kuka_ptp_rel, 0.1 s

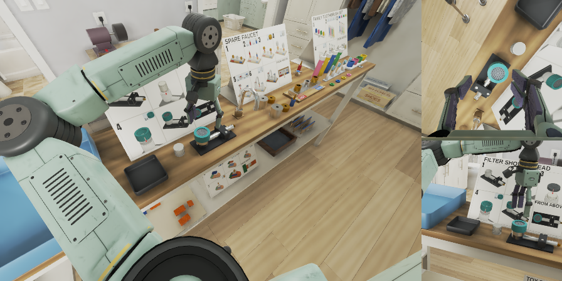R joints -36 106 72 107 68 102 146, 640 -156 980, -1 0 -100, 66 75 -1, 78. Torso joints 609. Camera 231 -27 1339, 64 -23 -73, -34 -94 0

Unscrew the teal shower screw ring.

PTP_REL {A1 0.02, A2 -1.20, A3 1.15, A4 0.30, A5 1.33, A6 -0.62, A7 2.12}
